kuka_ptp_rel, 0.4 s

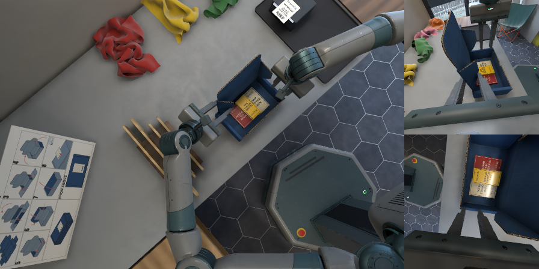R joints 85 5 -89 88 84 -90 -19, 574 90 838, 0 0 -100, 98 21 0, 36. L joints 63 65 -67 94 122 -61 -63, 619 300 879, 16 -75 -64, -98 -21 0, 37. Torso joints 625. Base. Camera 492 464 1858, 9 -6 -99, -52 -85 0

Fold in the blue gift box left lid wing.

L: PTP_REL {A1 -0.19, A2 -0.04, A3 0.15, A4 -0.05, A5 0.08, A6 0.11, A7 -0.27}
L: GRIP(37.0)
